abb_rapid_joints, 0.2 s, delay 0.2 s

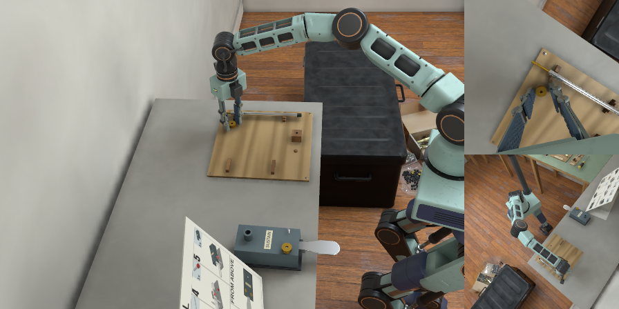R joints 26 68 52 56 131 -74 46, 689 -53 851, 1 0 -100, -49 -87 -1, 36. Torso joints 309. Base. Camera 113 1065 1957, 33 -63 -71, -92 -39 -9
MoveAbsJ [25.9,67.9,51.9,55.6,130.9,-74.4,45.7], vmax, fine, tool0;
g_MoveTo 35.9;
Set_torso [309.2];
Set_base [0.0,0.0,0.0];

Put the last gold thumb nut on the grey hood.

MoveAbsJ [26.0,67.8,51.9,55.7,130.9,-74.2,45.8], vmax, fine, tool0;
g_MoveTo 17.9;
Set_base [-0.1,0.0,0.0];
